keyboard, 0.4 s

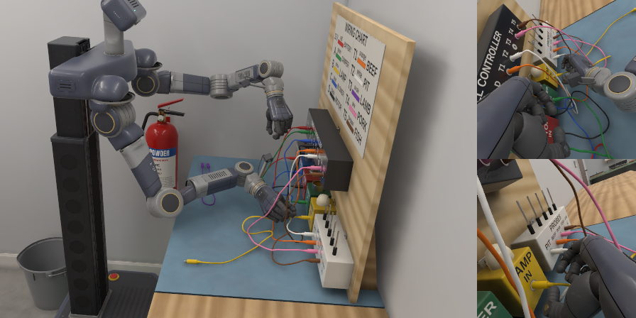R 232 726 1202, 87 45 -21, -13 -21 -97, 10, tips 18 29 107, 18 65 108, 6 44 77, -10 41 64, -21 39 59. L 156 555 1420, -2 100 4, -33 -4 94, 10, tips 17 -29 106, 18 -64 108, 6 -44 74, -10 -40 66, -21 -39 60. Base. Camera 786, 3 41 91, 100 -7 0

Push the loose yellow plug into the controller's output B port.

R> a37 r33 w35 k20 q1 j1 x1 middle 0 0 -1 ring 0 -1 1
